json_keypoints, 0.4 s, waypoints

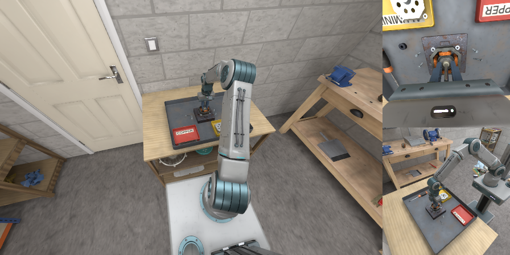R 656 -107 105, -1 1 -100, -5 100 1, 22. Base. Camera -3 135 756, 60 -13 -79, -21 -98 0
{"arm": {"points": [657.0, -108.0, 224.9, 656.7, -127.9, 104.7, 654.6, -86.0, 105.1]}, "base": [0.0, 0.0, 0.000]}

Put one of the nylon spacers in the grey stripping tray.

{"arm": {"points": [655.8, -110.0, 220.9, 656.1, -129.9, 100.7, 654.4, -87.9, 101.1]}, "base": [-0.1, 0.0, 0.000]}
